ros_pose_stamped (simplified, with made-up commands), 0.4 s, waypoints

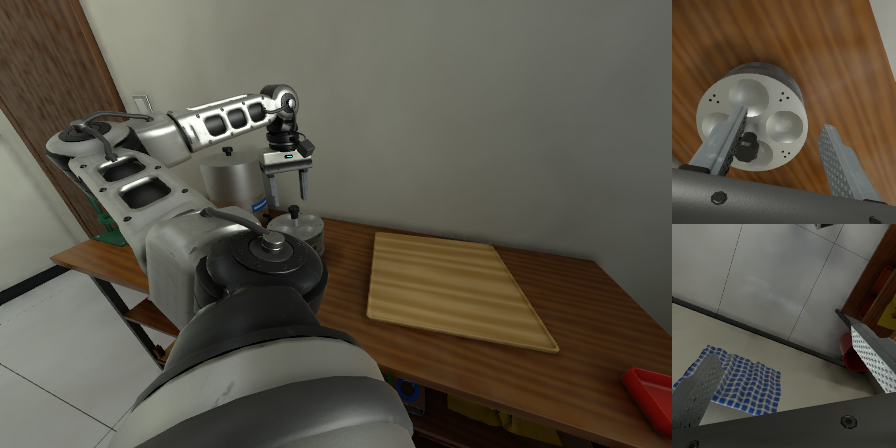R 303 -353 515, 0 0 -100, 0 100 0, 110. L 119 607 254, 0 0 -100, -98 -19 0, 61. Base. Head 72 31. Camera 68 85 484, 27 82 -51, 95 -31 0
right_pose: {position: {x: 0.3033, y: -0.3530, z: 0.5145}, orientation: {x: -0.001, y: 1.000, z: -0.001, w: 0.000}}
right_gripper: {position: 0.1100}
left_pose: {position: {x: 0.1189, y: 0.6071, z: 0.2544}, orientation: {x: -0.773, y: 0.635, z: 0.001, w: 0.002}}
left_gripper: {position: 0.0615}
base: {forward: 0.0000, left: 0.0000, turn_left: 0.000}
head: {pan: 1.254, tilt: 0.538}

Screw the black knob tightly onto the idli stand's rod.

right_pose: {position: {x: 0.3034, y: -0.3529, z: 0.5143}, orientation: {x: 0.000, y: 1.000, z: 0.000, w: 0.000}}
left_pose: {position: {x: 0.1184, y: 0.6053, z: 0.2549}, orientation: {x: -0.773, y: 0.635, z: -0.001, w: 0.000}}
head: {pan: 1.251, tilt: 0.538}
